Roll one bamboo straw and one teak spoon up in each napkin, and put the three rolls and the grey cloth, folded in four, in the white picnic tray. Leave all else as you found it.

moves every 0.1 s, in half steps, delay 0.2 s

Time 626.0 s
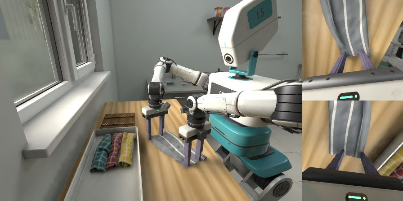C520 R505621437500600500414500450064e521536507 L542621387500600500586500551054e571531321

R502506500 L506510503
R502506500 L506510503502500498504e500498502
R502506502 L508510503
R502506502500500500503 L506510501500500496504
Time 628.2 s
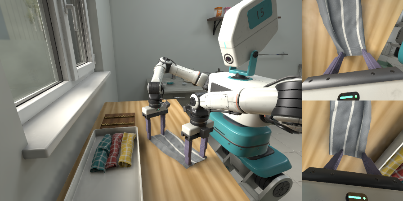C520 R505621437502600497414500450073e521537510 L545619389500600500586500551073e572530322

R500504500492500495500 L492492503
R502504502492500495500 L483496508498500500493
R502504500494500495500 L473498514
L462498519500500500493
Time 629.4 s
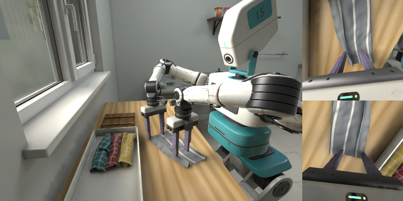C520 R505621437507599489414500450073e522540515 L531616396501600500586500550050e564530331

L500500498
L505500490
L510500483502500500496
L512500477e520496480
L513502471500500498494
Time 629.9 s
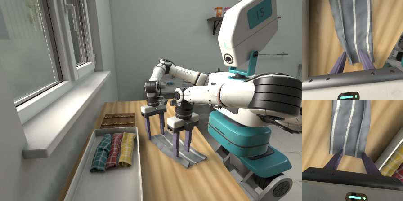C520 R505621437507599489414500450073e522540515 L532616394500600500586500551050e564530330

L513500469
L515500469500500498500
L515500473
L512500479
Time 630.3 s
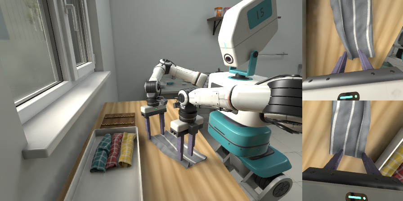C520 R505621437507599489414500450073e522540515 L535616388501600501586499551044e569530325

L507502489
L505504494
L502510498
L502514500
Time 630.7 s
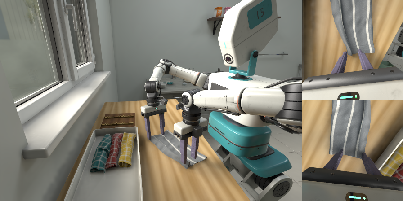C520 R505621437507599489414500450073e522540515 L537616384501600501586499551044e573530320

L502518502
L502518502
L500516500
L500512500500500500497
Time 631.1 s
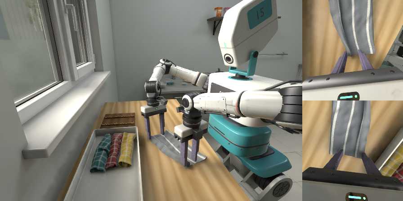C520 R505621437507599489414500450073e522540515 L538619384501600501586498551044e572532320

L500510500
L500508500
L498506500500500498496
L498508500
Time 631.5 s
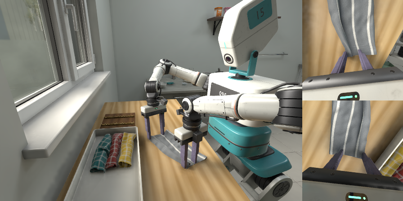C520 R505621437507599489414500450073e522540515 L538621384501600501586499550043e571533320

hold
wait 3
L502508502502500500503
L502508502502500500506
L504508502500500498500
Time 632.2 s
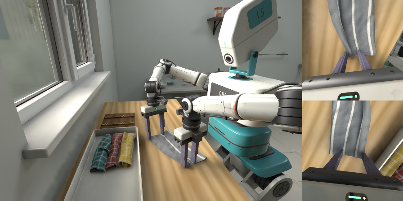C520 R505621437507599489414500450073e522540515 L538621384502600501586498551039e571533320

L506508503500500498510
hold
L504508500500500498505
L508508503
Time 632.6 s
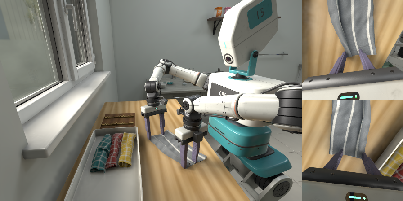C520 R505621437507599489414500450073e522540515 L538621385501600501586499551049e571533320

L508508503500500498505
L508508503
L506508503500500498504
L508508503
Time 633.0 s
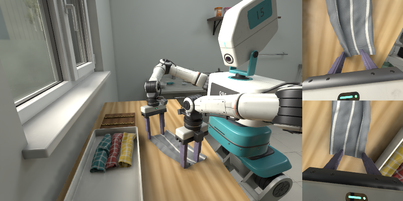C520 R505621437507599489414500450073e522540515 L539621385500600501586499551059e571533320

L508508503500500498505
L508508503
L506508503500502498504
L508508503
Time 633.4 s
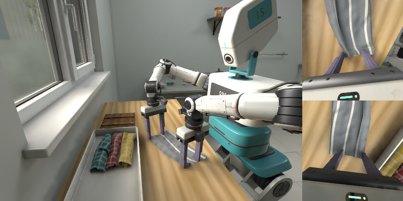C520 R505621437507599489414500450073e522540515 L540621386500600501586499551067e571532321

L508508501500500498503
L508508501
L506508501
hold
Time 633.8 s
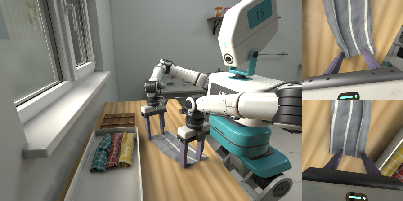C520 R505621437507599489414500450073e522540515 L541621386500600501586500550074e571532321

L506508501
hold
L504508500498500498503
L504508500498500498503
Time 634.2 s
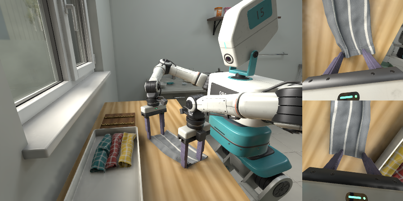C520 R505621437507599489414500450073e522540515 L541621387500600501586500551074e571532321

L502508500500500498503
L502508500500500498503
hold
hold
